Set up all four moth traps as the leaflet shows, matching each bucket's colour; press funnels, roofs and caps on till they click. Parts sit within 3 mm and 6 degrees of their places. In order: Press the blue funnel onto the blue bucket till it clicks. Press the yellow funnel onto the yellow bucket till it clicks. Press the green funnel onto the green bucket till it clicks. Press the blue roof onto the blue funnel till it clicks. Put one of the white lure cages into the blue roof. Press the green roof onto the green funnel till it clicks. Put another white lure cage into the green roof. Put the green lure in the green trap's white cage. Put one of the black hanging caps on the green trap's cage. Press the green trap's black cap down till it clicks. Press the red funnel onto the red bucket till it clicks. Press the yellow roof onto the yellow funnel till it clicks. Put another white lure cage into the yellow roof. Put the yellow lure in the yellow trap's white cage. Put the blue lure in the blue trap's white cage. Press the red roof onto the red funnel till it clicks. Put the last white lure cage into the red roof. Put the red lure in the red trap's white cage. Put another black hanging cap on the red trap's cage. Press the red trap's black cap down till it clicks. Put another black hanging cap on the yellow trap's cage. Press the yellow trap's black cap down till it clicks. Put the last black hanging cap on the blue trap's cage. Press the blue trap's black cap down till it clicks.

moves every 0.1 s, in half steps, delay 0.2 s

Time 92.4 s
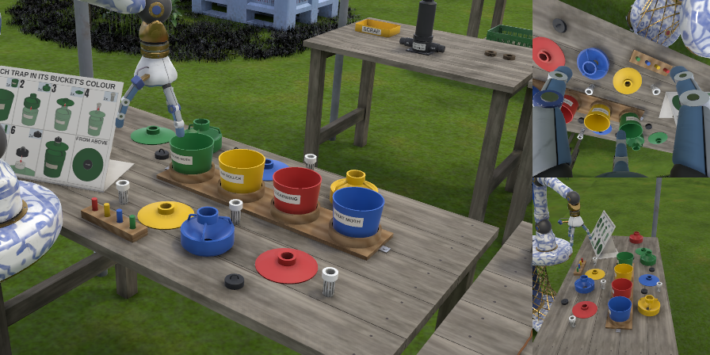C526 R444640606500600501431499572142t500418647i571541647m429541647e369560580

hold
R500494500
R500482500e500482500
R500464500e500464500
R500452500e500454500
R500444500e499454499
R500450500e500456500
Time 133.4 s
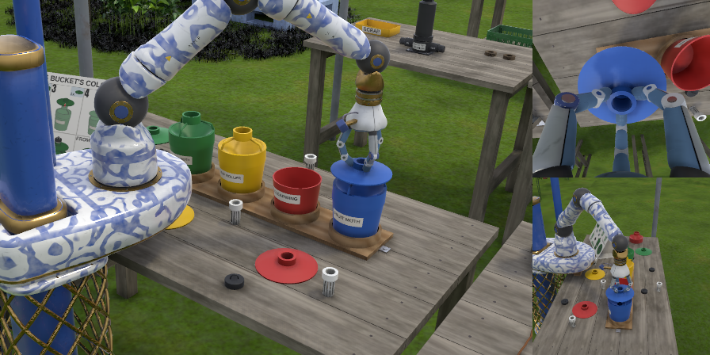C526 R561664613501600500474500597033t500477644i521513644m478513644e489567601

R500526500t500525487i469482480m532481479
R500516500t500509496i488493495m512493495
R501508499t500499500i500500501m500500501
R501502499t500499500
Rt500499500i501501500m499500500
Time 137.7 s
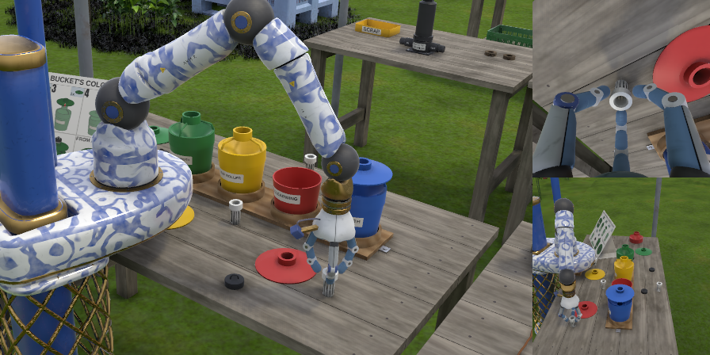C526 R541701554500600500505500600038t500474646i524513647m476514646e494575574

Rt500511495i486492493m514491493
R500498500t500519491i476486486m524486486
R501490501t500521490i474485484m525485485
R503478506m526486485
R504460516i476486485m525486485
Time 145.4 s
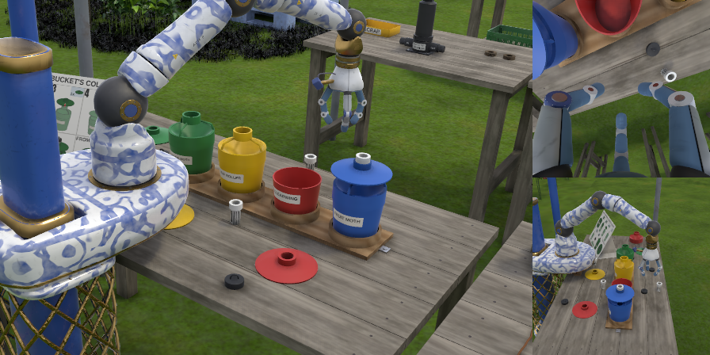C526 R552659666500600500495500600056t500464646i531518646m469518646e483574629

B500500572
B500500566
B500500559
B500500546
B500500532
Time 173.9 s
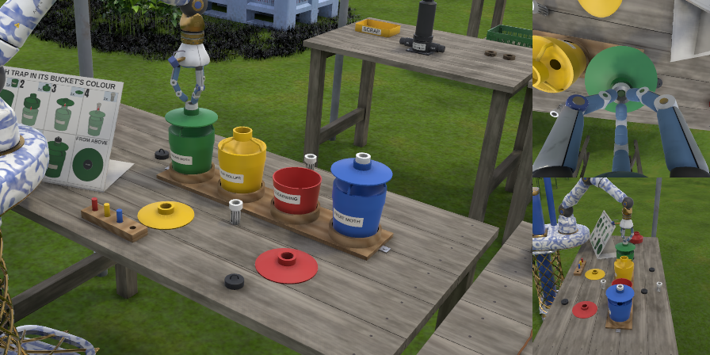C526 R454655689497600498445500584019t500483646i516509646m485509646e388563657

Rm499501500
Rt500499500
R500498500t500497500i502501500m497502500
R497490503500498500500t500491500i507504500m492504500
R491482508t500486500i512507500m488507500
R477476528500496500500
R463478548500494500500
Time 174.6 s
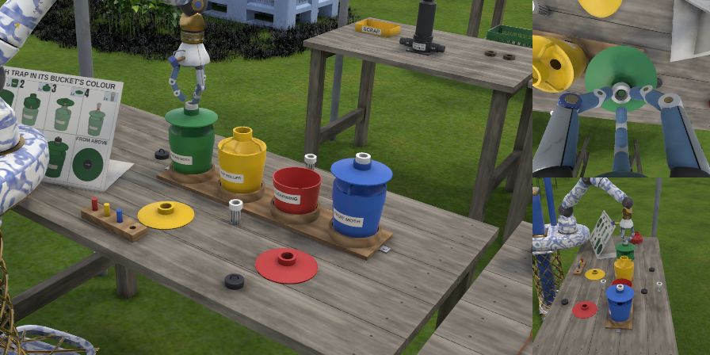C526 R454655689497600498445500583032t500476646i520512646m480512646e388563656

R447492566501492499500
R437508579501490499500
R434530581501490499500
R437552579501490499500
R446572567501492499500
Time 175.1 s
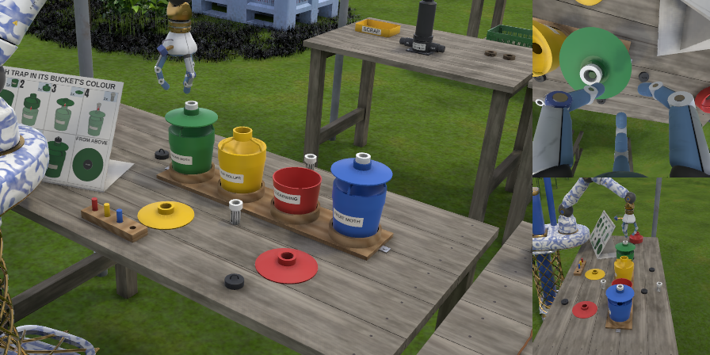C526 R444652702498600499440500580055t500464646i531518646m470518646e382560660

R456584555501492499500
R467598538503494500500
R479606524
R489610514501498499500
R493608510
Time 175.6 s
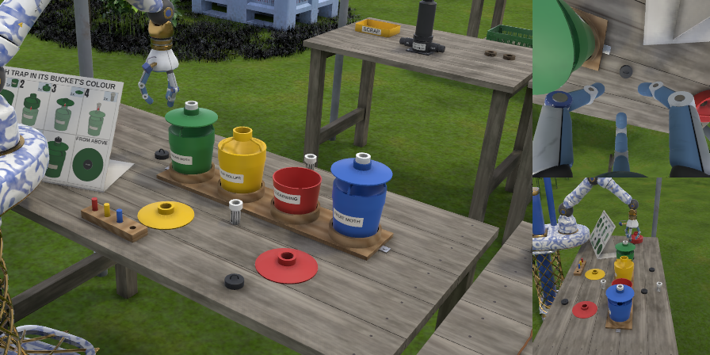C526 R430671719499600499434500575055t500464646i531518646m470518646e381566670

R493596507
R496580504
R497554503
R499532501
R499514499
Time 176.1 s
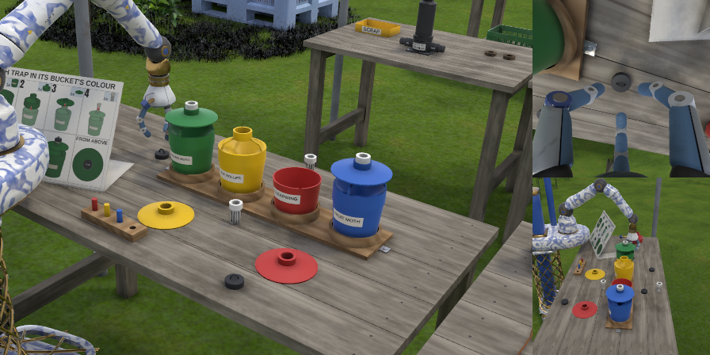C526 R428697721500600499434500575055t500464646i531518646m470518646e387579679

hold
hold
hold
hold
hold
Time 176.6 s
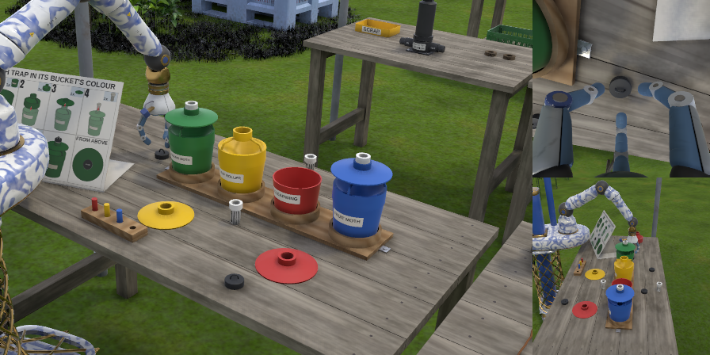C526 R428702721500600500434500575055t500464646i531518646m470518646e388581680

hold
R503522500
R503542500e508528514
R503548500e510532516
R500540500t500502500i498499500m502499500e508526511
R500528500t500505500i496498500m504497500e507520507
R500518500e504512504
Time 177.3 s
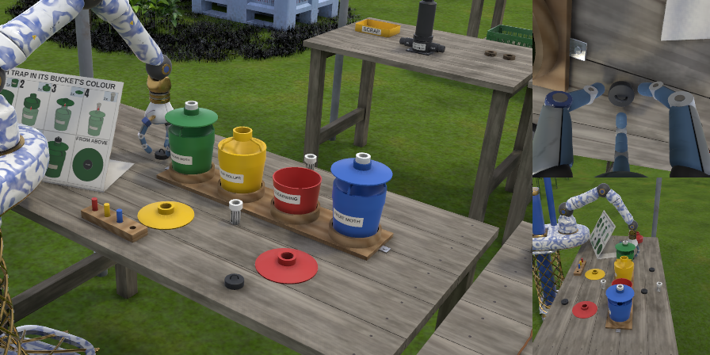C526 R428709721500600499434500575055t500464646i531518646m470518646e390586682

Rt500505500i496498500m504497500e501504501
Rt500505500i496498500m504498500
Rm504498500
Ri496498500
R500504500500500500500t500502499i497498499m503498499
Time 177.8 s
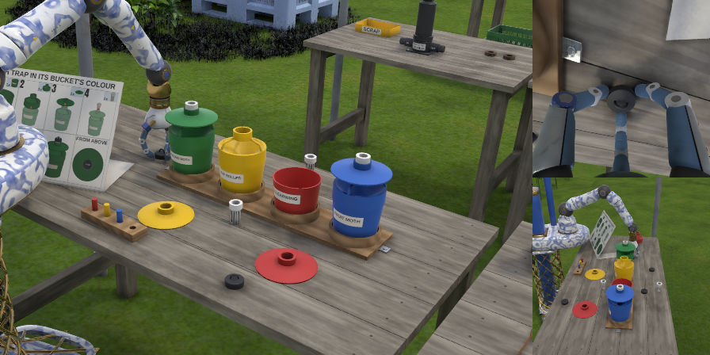C526 R428712721500600500434500575043t500472646i526515646m474515646e391589683

R500502500t500507497i492495497m509494496
R501494499t500512495i486492494m515491493
R500480497t500512495i486492494m516491493
R500456497m515491494
R503436497t500511496
R506418494
R506402492m514491494
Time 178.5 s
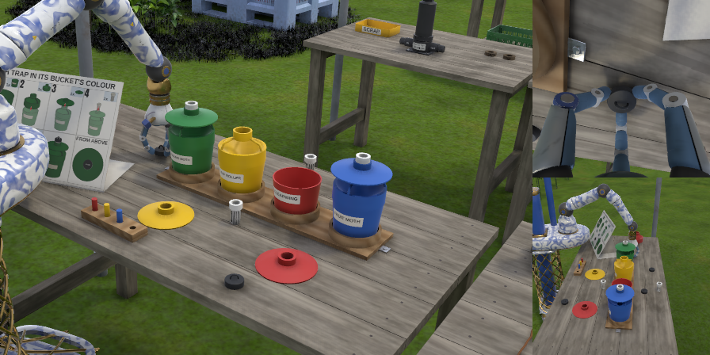C526 R428708721500600500434500575037t500475645i523513645m477514645e390585682

R506394492
R507392490499502501500
R510394487
R516396482500504500500
R524400468500504500500e481460466
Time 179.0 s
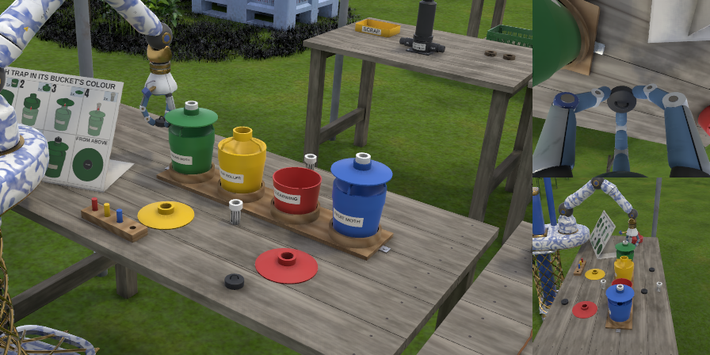C526 R430683719500600500434500575036t500475645i523513645m477513645e384571673

R536410454499506501500
R547424442499508501500
R554436433499508501500
R559446426500510500500
R557458424500510500500
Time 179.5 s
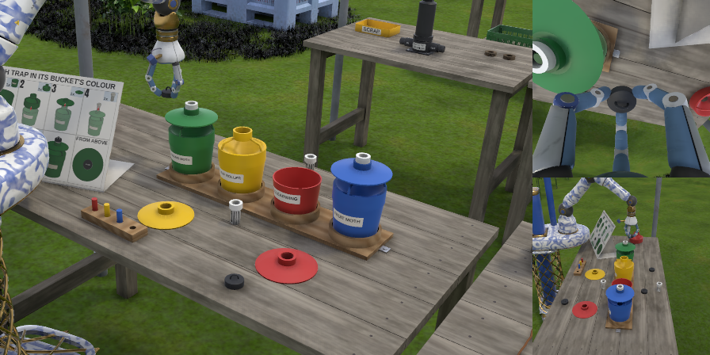C526 R438658710500600500437500578036t500475645i523513645m477513645e380561663

R552472433500508500500
R544484442500506500500
R531496461499506501500
R520502475497504500500
R509504489
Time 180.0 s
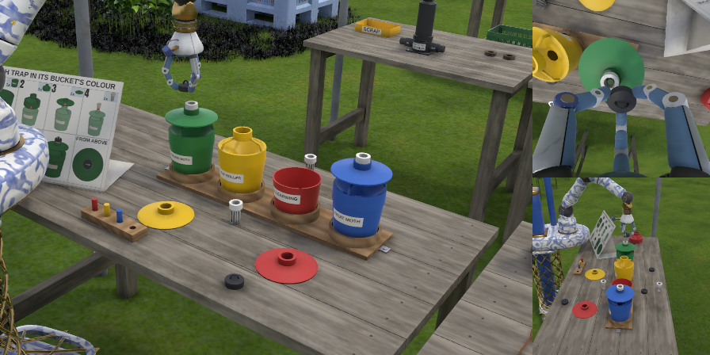C526 R452649692500600501443499582036t500475645i523513645m477513645e384559655

hold
hold
Ri486493494m513490494
hold
hold
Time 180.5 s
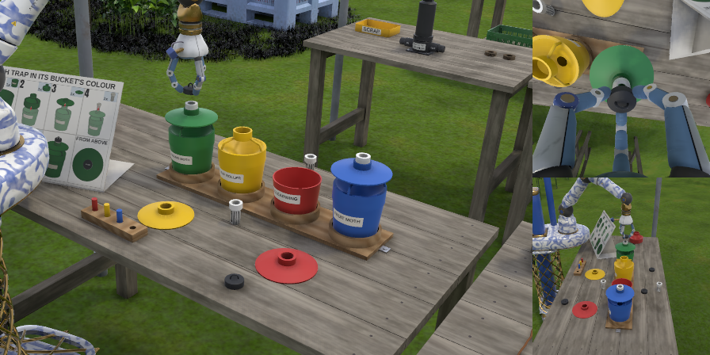C526 R454649689500600500445500583036t500475645i523513645m477513645e386560655

hold
R500510500
R501520501
R501526501
R500526500
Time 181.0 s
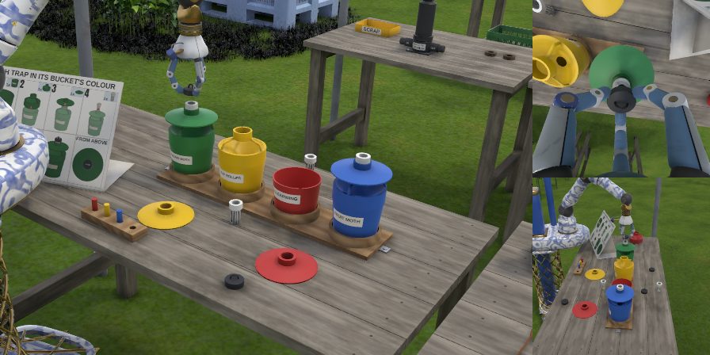C526 R454650689500600500445500583036t500475645i523513645m476513645e386560655

R499522499
R501516499501500499500
R500514500
R500512500t500508497i490495496m511493495
R500510500t500503499i497498499m504498499
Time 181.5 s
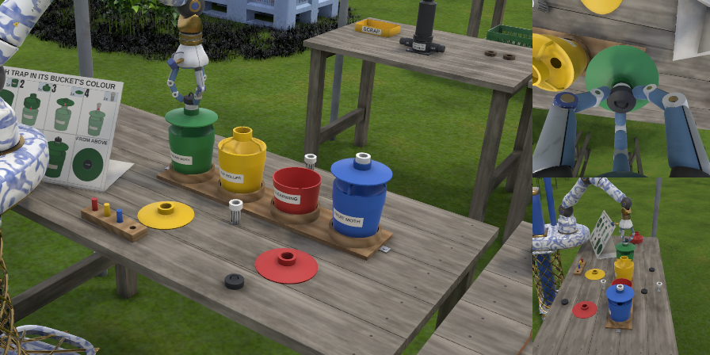C526 R455656689500600500445500583037t500474646i523513645m476513646e387561655

R501508501t500499500i501500500m499500500
Rt500499500i501501500m499500500
R500500500t500498500i501501500m499501500
Ri501501500m499501500
hold
R500496500
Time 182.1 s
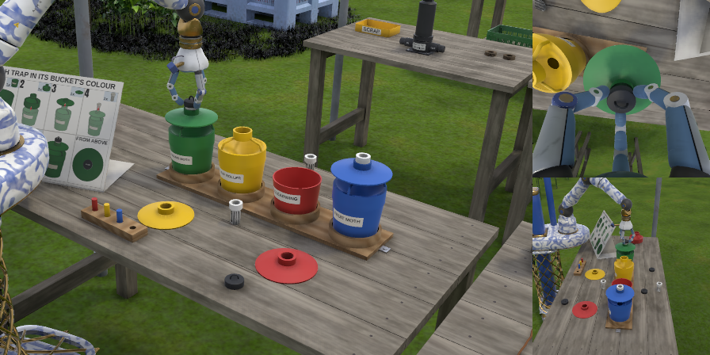C526 R455658689500600500445500583042t500472646i525514645m474514646e388562656

R500472500t500499500
R499448499t500498500i501501500m499501500
R499458499t500498501i502501501
Rt500498501
hold
R500500500t500503500i499499500m502500500
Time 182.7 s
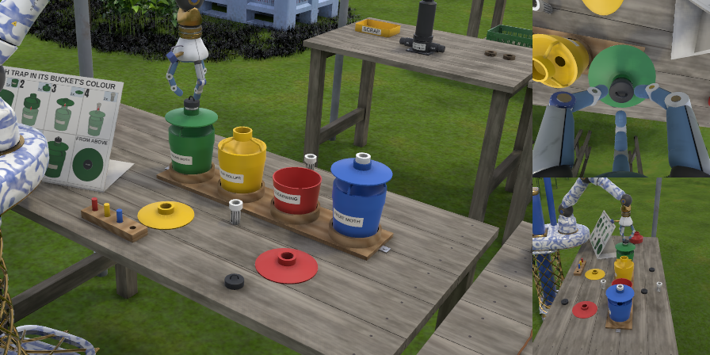C526 R454651689501600500445500583045t500470646i526515646m473515646e386560654

Rt500509500i493496501m507497501
Rt500511500i490494501m510495501
Rt500505500i494497500
Rt500504500i495497500
Rt500504499i495497498m504497498
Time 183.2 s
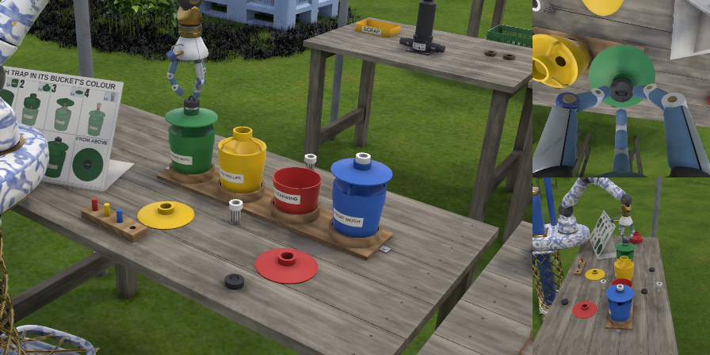C526 R454651689500600500445500583035t500476647i522513647m477513647e386560654

R500502500t500502500i498499500m501499500
R500510500
R500518500
R500522500
R500524500
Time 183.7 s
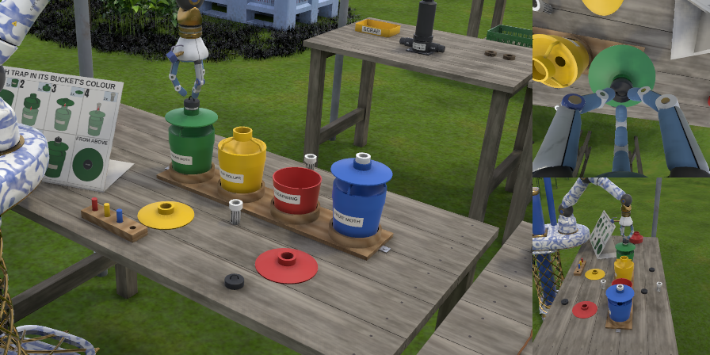C526 R454652689500600500445500583023t500481647i517510647m483510647e386560655

R500522500
R500528500
R501534499m500501500
R500536500
R500536500i503502502m497502502
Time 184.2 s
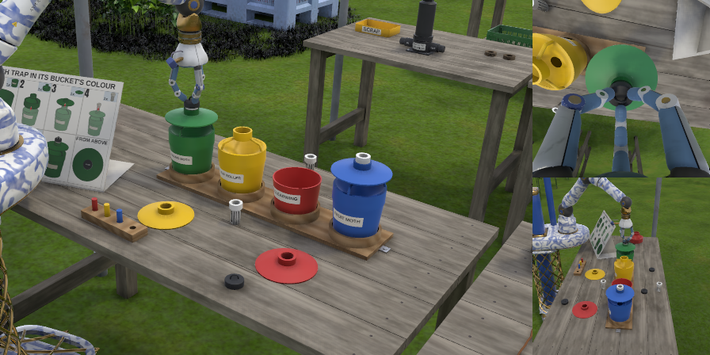C526 R454655689501600501445500583021t500480647i516509645m484509646e387561655

Ri503502503
Rt500502499i501501501m499500501
Rt500505498i496498500m504498499
R500532500t500507498i495497499m505497499
R500520500t500504499i497498500m503498500
R499506501t500498500i504502502m496501502
R497488503t500493501i509505503m491504503
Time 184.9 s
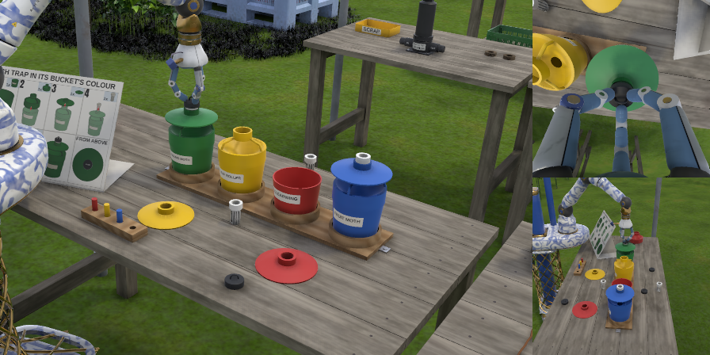C526 R454655689501600501445500583019t500481646i514509643m486509643e387561655

R497474503i509505504m491504504
R497468503t500490501i511506502m489506502
R493472507t500488501i512507501m488507501
R479476521500502500500t500486500i513508500m486508500
R463476536500504500500t500490500m490506500
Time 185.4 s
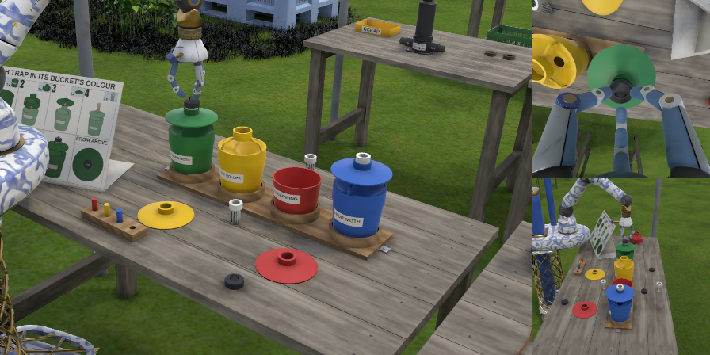C526 R454651689500600500445500583034t500474646i521512646m479512647e386560655

R446484556500506500500
R433498569501508501500
R424514574501508501500i501500500
R423526576500508500500
R424532574500508500500
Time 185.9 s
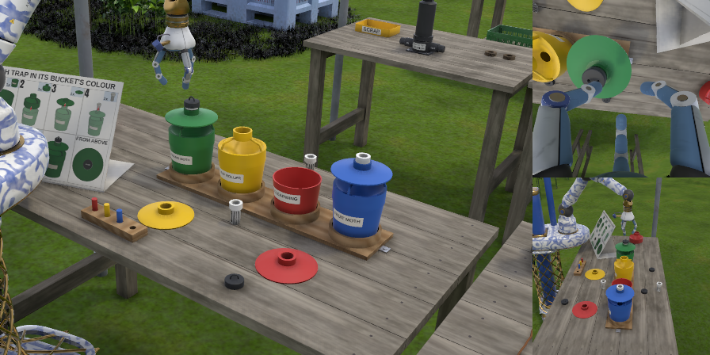C526 R443647700500600500448500586063t500460647i534520646m466520647e379557657

R426534576500508500500
R426534573501506501500
R426534573501506501500
R424536574501508501500e473516544
R424536574500508500500
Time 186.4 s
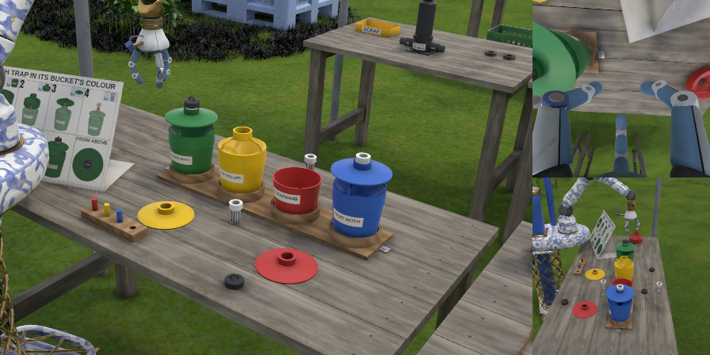C526 R423655719500600500455500589064t500460647i534520646m465520647e373558665

R426534573500508500500
R429534573503508500500
R427534574503506500500
R426534573500506500500
R426534573500508500500
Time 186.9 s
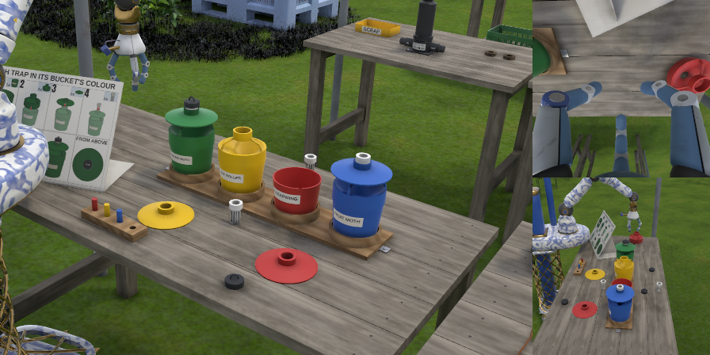C526 R403664739500600500461500592064t500460647i534520646m465520647e366563677

R426534573503508500500
R426534573503508500500
R426534573501508501500
R429534573501506501500
R430536569501506499500
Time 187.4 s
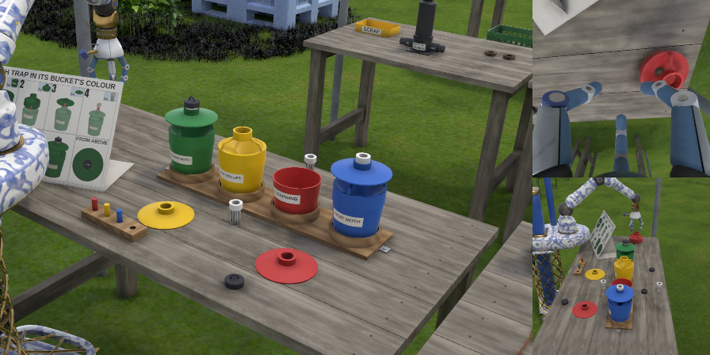C526 R383673758500600500468500595064t500460647i534520646m465520647e358573690

R440536559501506499500
R453536546
R471528528503502500500
R484520515503502500500
R494510506
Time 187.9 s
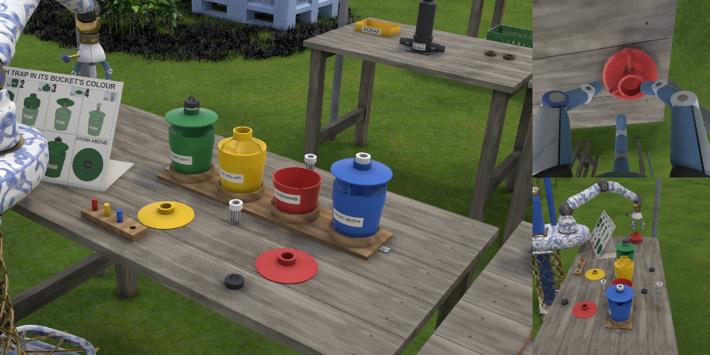C526 R367683774500600499473501596064t500460647i534520646m465520647e351588701

hold
hold
hold
hold
R499516501
R497532500t500503500i498499500m503498500
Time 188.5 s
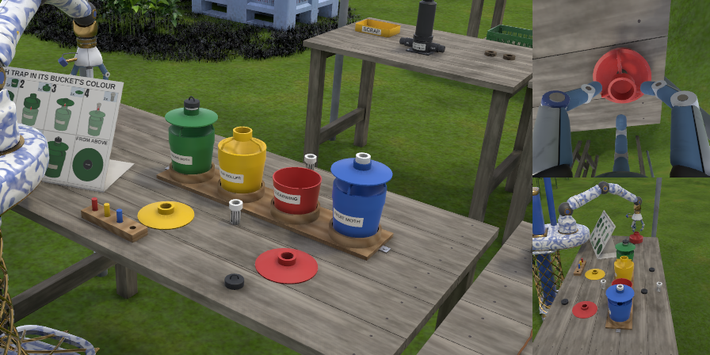C526 R365686776500600500474500596064t500460647i534520646m465520647e350591702

R497536500t500508500i493496500m507496500
R499532499t500504499i496497499m505497499
R500522500t500516495i480488493m520488493
R500514500t500503500i498499500m503498500
Rt500499501i502502501m498501501
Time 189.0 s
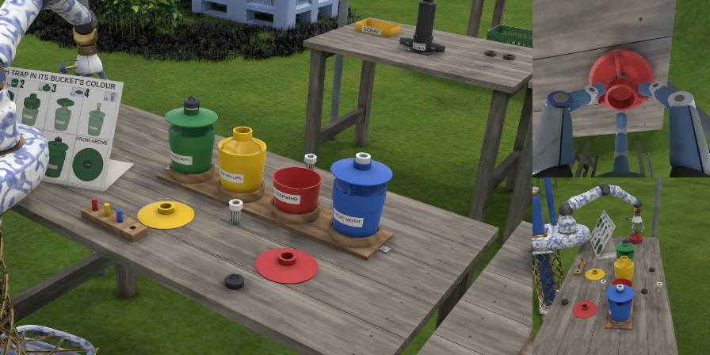C526 R364692776500600500474500597053t500466646i530517646m470517647e351594704

Rt500512496i484492494m516491494
Rt500527488i466481480m534481480
R500498500t500536480i458475468m542476467
R501490499t500534481i459476469m541477468
R501478499m540477469
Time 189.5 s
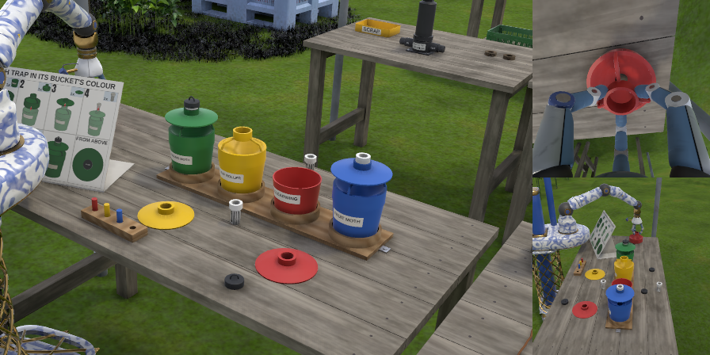C526 R364694776500600500474500597043t500470645i525515645m475514645e351596704

R506456497499502501500
R509436497499506501500
R514416497500508500500
R518402496500510500500
R523394495500512500500
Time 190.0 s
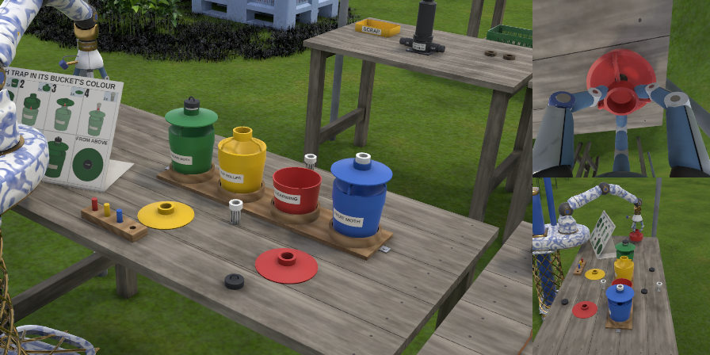C526 R365686776500600500476500597041t500471645i525514645m476515645e351591702

R524392493500512500500
R523392495500512500500
R523394495500512500500
R523396495499512499500
R520400495497512500500
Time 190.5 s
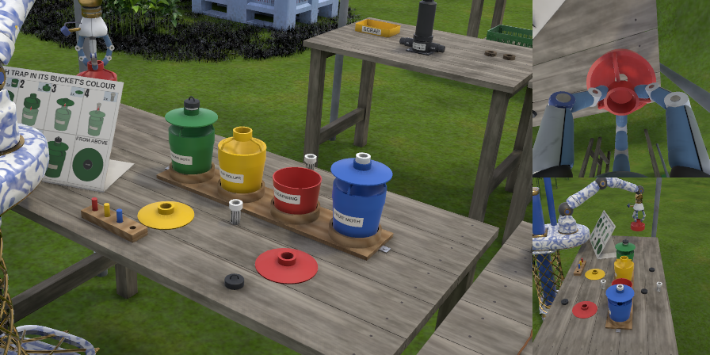C526 R371659775500600501485499599041t500471645i525514645m476515645e353581696

R518410496499510501500
R516428496500508500500
R511452497500506500500
R506470497
R503486500t500533482i459477469m539475470
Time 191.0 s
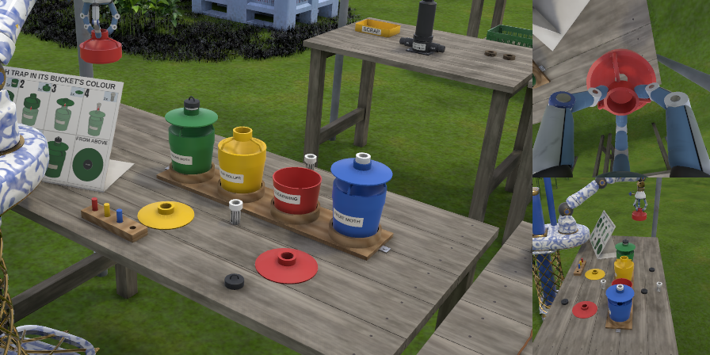C526 R376634774500600500495500600041t500471645i525514645m476515645e355579695

hold
hold
hold
hold
B499498499
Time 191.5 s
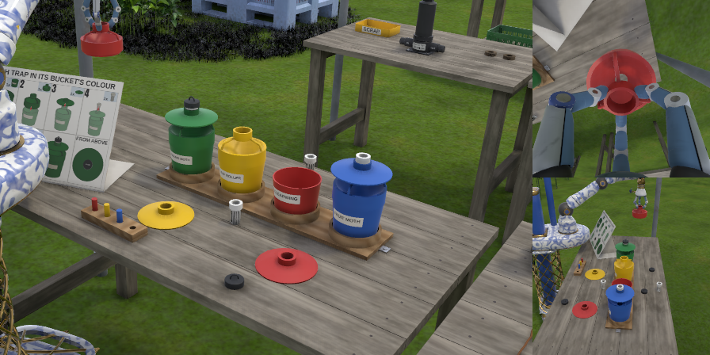C526 R377630773500600500496500600041t500471645i525515645m475514645e356580696

B498493498
B497487496
B496482495
B494477494
B493472492
B492467490
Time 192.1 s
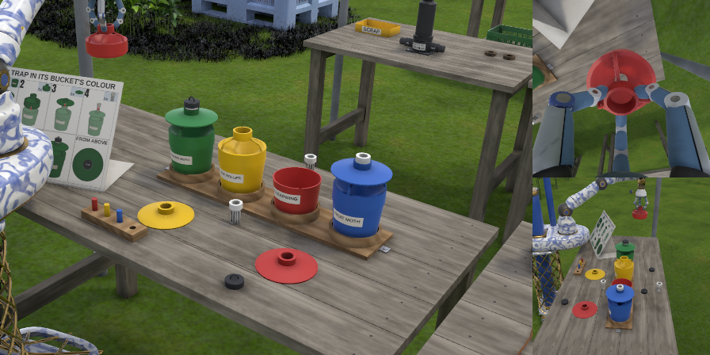C526 R382631770500600500497500600041t500471645i525515645m475514645e361580693

B491463489
B490458489
B489455488
B488452486
B487449485
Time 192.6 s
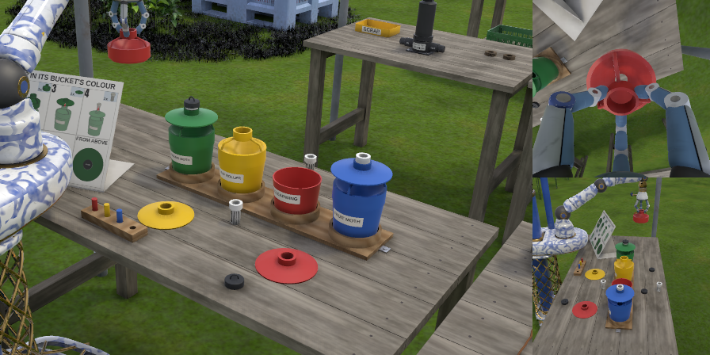C526 R403631758500600500501500600041t500471645i525515645m475514645e379580681

B486446485
B486444484
B485443484
B485443484
B485442484
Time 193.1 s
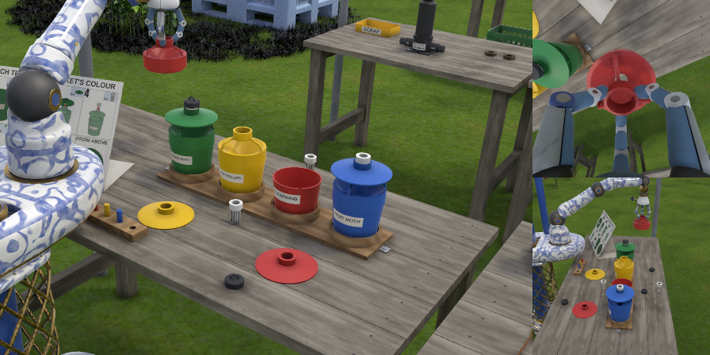C526 R433630738500600500506500600041t500471645i525515645m475514645e405580662

B485441483
R501500499 B485442483
B486443484
B486445484
B487447485
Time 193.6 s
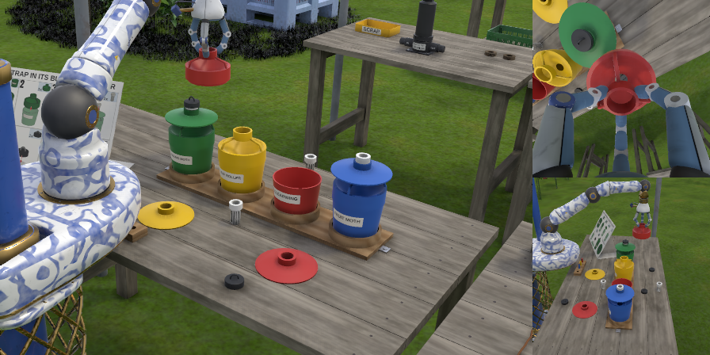C526 R466631713500600500512500599041t500471645i525515645m475514645e434580639

B487449485
B488452487
B489455487
B490459488
B491464489
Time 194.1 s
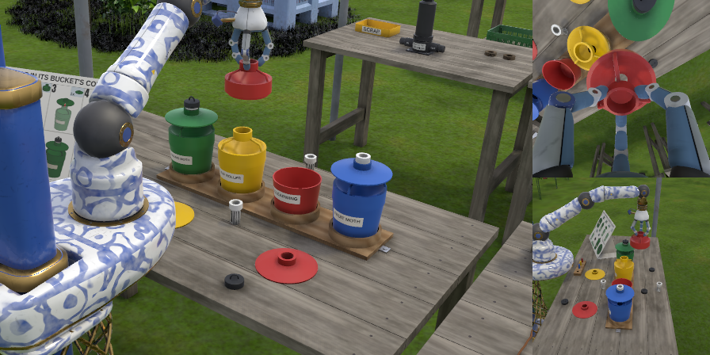C526 R494631689500600500517500598041t500471645i525515645m475514645e458580617

B492468491
B493472492
B494477494
B496483495
B497488497
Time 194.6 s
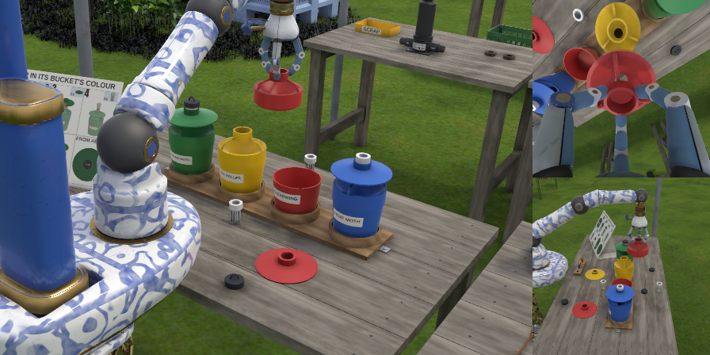C526 R513631672500600500521500598041t500471645i525515645m475514645e474580602

B498493498
hold
hold
hold
hold
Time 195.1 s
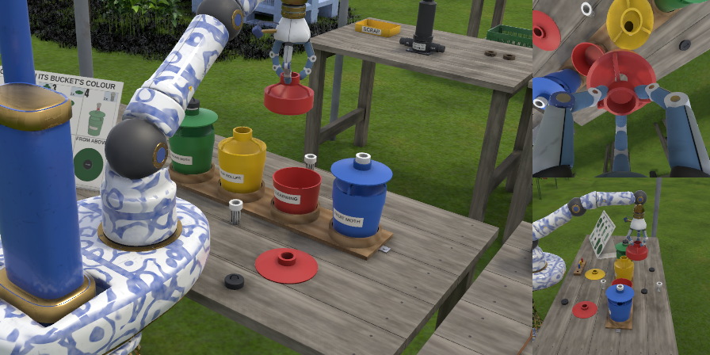C526 R518631666500600500522500598041t500471645i525515645m475514645e478580597

hold
R503508497500502500500
R507520496
R514540492500506500500
R518560487500508500500
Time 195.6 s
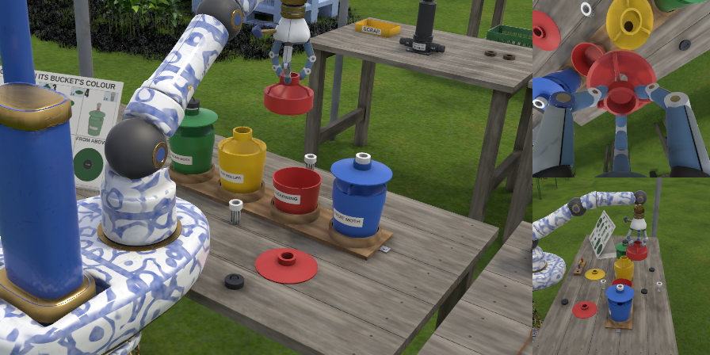C526 R518631667500600500523500597041t500471645i525515645m475514645e478580597

R526578483500512500500
R528588480500512500500
R528584483500512500500
R523570486501510499500
R516548490501508499500
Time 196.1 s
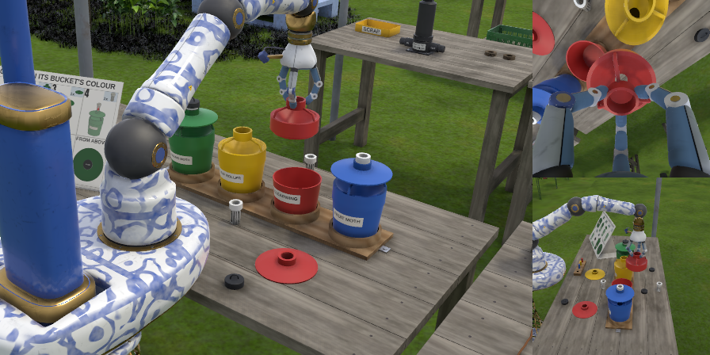C526 R524648663499600500530500595041t500471645i525515645m475514645e480579595

R510528493
R504512496500502500500
hold
hold
hold
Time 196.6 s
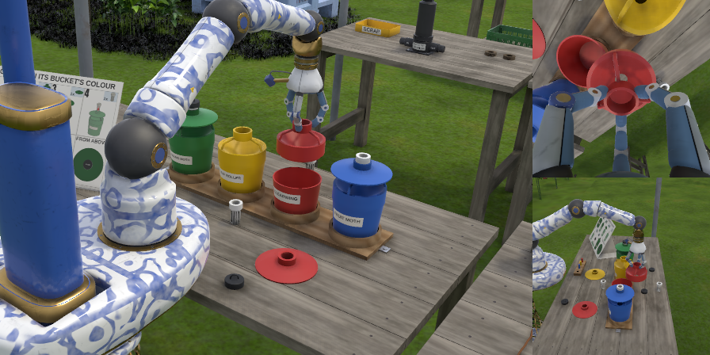C526 R528660661500600500536500593041t500471645i525515645m475514645e482581596

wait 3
R499500490
R497500477
R496502456
R495504438
R494506422
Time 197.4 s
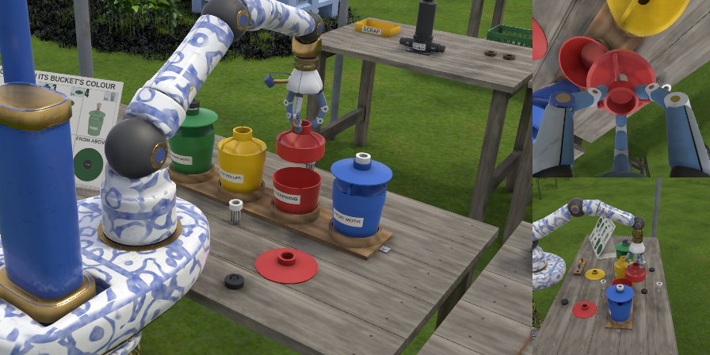C526 R527660659500600500536500593041t500471645i525515645m475514645e481579594

R492510415
R494518431
R495524455
R499522479
R499518493
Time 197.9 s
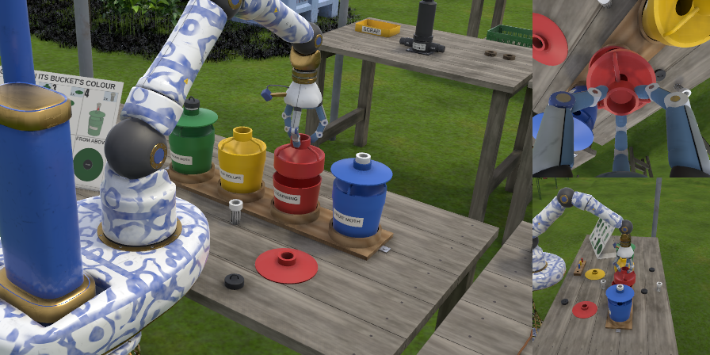C526 R526663640500600501536499593041t500471645i525515645m475514645e478566584

R499514499
R500514500
R500516500
R500518500
R500524500
